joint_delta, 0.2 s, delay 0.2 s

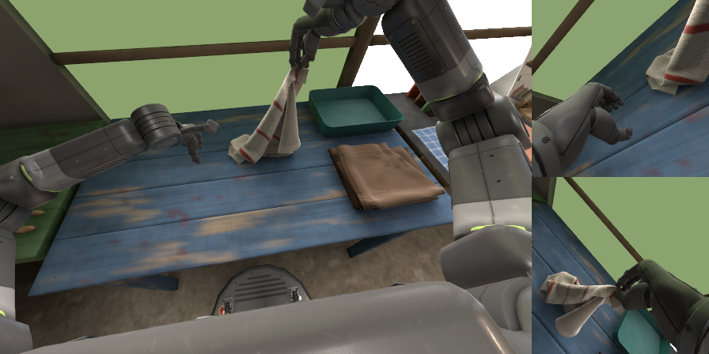R joints 87 40 -51 99 65 -84 28, 566 -161 1112, 16 7 -99, 91 37 17, 0, tips 17 46 122, 20 60 126, 4 55 124, -12 51 121, -28 53 109. L joints 77 43 -77 112 44 -81 68, 517 148 893, 0 0 -100, -100 0 0, 47, tips 15 -16 124, 21 -78 125, 4 -78 126, -12 -79 122, -28 -80 109. Torso joints 258. Base. Head -8 52. Camera 101 -11 1335, 55 -8 -83, -14 -99 1

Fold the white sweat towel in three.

R500499500501499499502500t504531481i499474488m501491495r500500500l500500500 L500500500500500500500499t500500500i500500500m500500500r500500500l500500500 B500500500 E499500
